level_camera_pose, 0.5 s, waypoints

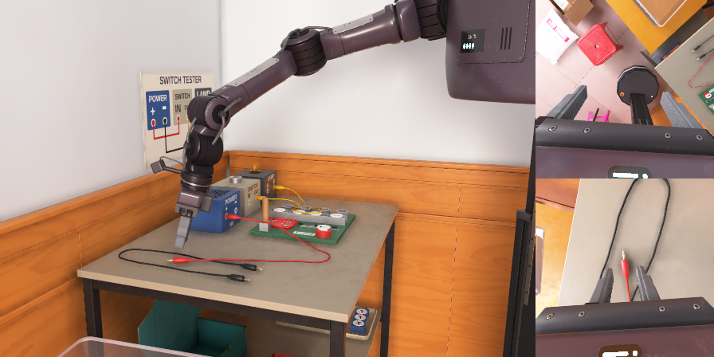R -189 357 1053, -26 97 0, 0 0 100, 34. L 127 -110 602, 0 100 0, -34 0 94, 110. Base. Camera 413, 0 21 98, 100 0 0
R453589513474597500500500600034 L532473400500600500466500594110 B500500500

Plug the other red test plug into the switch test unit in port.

R453599513474596499495499600034
